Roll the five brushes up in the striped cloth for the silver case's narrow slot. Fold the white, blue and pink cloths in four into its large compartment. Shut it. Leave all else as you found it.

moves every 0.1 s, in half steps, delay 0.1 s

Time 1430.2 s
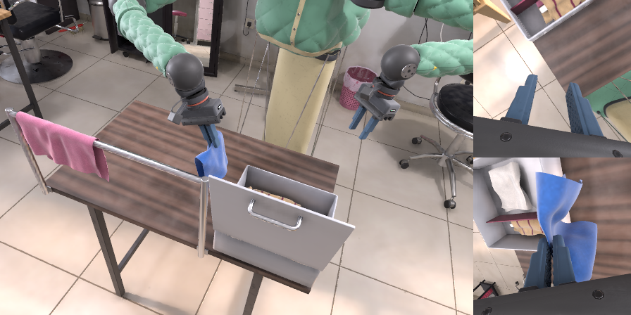C544 R503656424538591485414541532005e423612545 L603647438482598492460500591036e734579476

R536492470
R548494463500500500500
R548494463
R545494466e545498451
R543494468e545494451
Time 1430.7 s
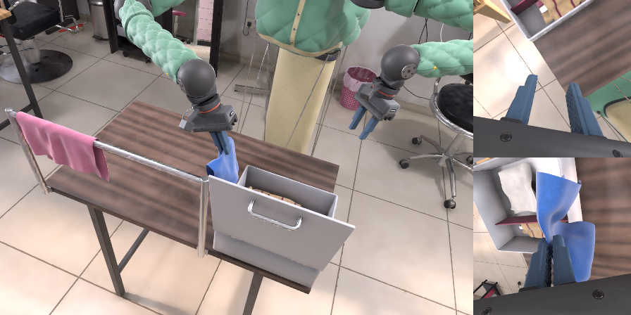C544 R512656417538591485415541532005e431612537 L603647438482598492460500592036e734579476

R543494473e546496453
R543496473
R541496473
R541496475
R540496477
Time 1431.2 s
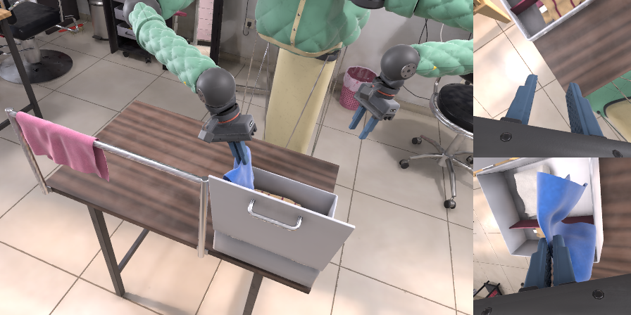C544 R523655408538591485415541532005e440610527 L603647438482598492460500592036e733579476

R540496479
R536498480
R536500480e543498468
R534502481500500498500
R533502483
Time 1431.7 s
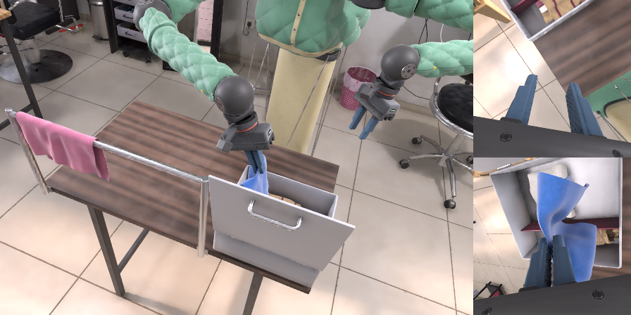C544 R533655402538591485415541532005e449610520 L603647438482598492460500591036e733579476

R533502485
R531502486
R528502487
R528504487
R524504490
